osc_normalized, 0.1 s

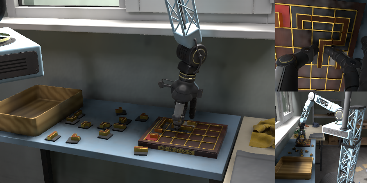R 703 37 51, -10 13 -99, 77 63 0, 10, tips 0 -17 176, 30 99 175, 0 16 178, -30 99 175. Camera -61 -992 624, 47 82 -33, 86 -51 -3

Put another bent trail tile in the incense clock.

[0.000, 0.000, 0.000, 0.000, 0.000, 0.000, 0.86, 0.000, 0.000, 0.000, 0.000, 0.000, 0.000, 0.000, 0.000, 0.000, 0.000, 0.000, 0.000]
